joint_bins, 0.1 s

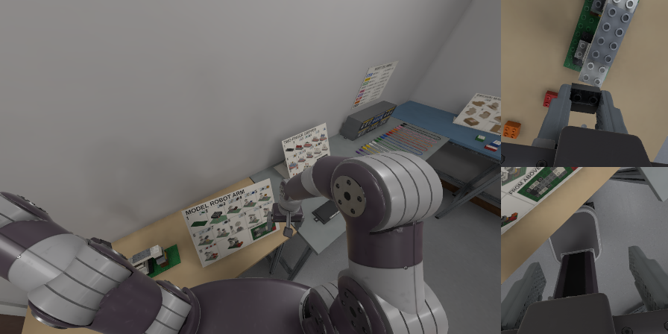R joints -13 -1 26 122 0 32 13, 325 -128 268, 0 0 -100, 0 -100 0, 94. L joints 66 31 21 100 17 33 -132, 243 511 175, 11 -13 -98, -78 -63 0, 30. Torso joints 841. Base. Camera 23 1 872, 72 -1 -69, -1 -100 0

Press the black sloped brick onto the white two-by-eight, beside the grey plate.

128 128 128 128 128 128 129 255 126 129 130 128 127 126 121 56 128 128 128 128
